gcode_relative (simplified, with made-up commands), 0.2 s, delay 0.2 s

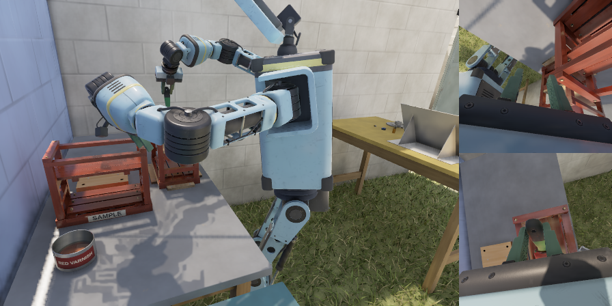R 552 -111 1196, 36 -43 -83, -81 -59 -4, 26. L 417 330 1100, -22 -43 -88, 90 -44 -1, 42. Base. Camera -27 1035 1402, 21 -90 -37, -97 -24 4

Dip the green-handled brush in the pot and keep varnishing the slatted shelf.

T1 G91 G1 X0.7 Y-0.3 Z-2.9 A-0.5 B0.0 C0.0 S0.0
